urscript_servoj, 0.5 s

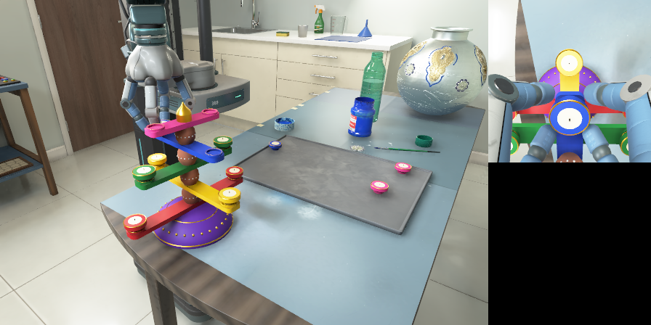R joints 87 -55 19 97 0 63 -77, 402 -375 219, 0 0 -100, 71 70 0, 49, tips 0 -34 157, 34 0 157, 0 34 158, -34 0 158. Torso joints 580. Base. Camera 986 -748 458, -61 66 -45, 73 68 -1
servoj([1.5158, -0.9545, 0.3371, 1.6995, 0.0014, 1.1036, -1.3386])
rq_move(177)
set_thumb([0.000, -0.034, 0.157])
set_index([0.034, 0.000, 0.157])
set_middle([0.000, 0.034, 0.158])
set_ring([-0.034, 0.000, 0.158])
set_torso([0.580])
set_base([0.000, 0.000, 0.0000])

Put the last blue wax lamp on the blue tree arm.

servoj([1.4941, -0.9759, 0.2478, 1.7182, 0.0026, 1.1741, -1.2965])
rq_move(172)
set_thumb([0.000, -0.035, 0.157])
set_index([0.035, 0.000, 0.157])
set_middle([0.000, 0.036, 0.158])
set_ring([-0.036, 0.000, 0.158])
set_base([0.000, 0.000, -0.0004])
